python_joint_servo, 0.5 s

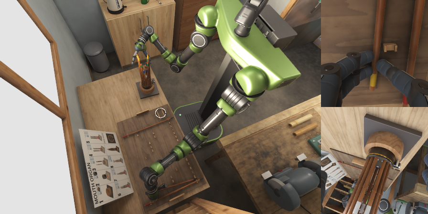R joints 49 16 116 76 -102 166, 464 -377 937, 18 66 -73, -90 -19 -39, 126, tips 0 -75 146, 12 74 147, -12 74 147. L joints 22 32 77 -38 -90 -120, 608 512 787, 0 3 -100, 1 100 3, 3, tips 0 11 146, 12 -9 148, -12 -9 147. Torso joints 485. Base. Camera 559 502 1911, -12 -43 -90, -96 28 0
right.servo_j([0.850, 0.275, 2.017, 1.325, -1.773, 2.897])
right.gripper.move(0.126)
right.move_thumb(0.000, -0.075, 0.146)
right.move_index(0.012, 0.074, 0.147)
right.move_middle(-0.012, 0.074, 0.147)
left.servo_j([0.387, 0.562, 1.352, -0.660, -1.577, -2.091])
left.gripper.move(0.003)
left.move_thumb(0.000, 0.011, 0.146)
left.move_index(0.012, -0.009, 0.148)
left.move_middle(-0.012, -0.009, 0.147)
torso.move(0.485)
base.move(0.000, 0.000, 0.000)

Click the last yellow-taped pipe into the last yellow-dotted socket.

left.servo_j([0.388, 0.561, 1.345, -0.660, -1.570, -2.086])
left.gripper.move(0.000)
left.move_thumb(0.000, 0.005, 0.143)
left.move_index(0.012, -0.004, 0.145)
left.move_middle(-0.012, -0.006, 0.145)
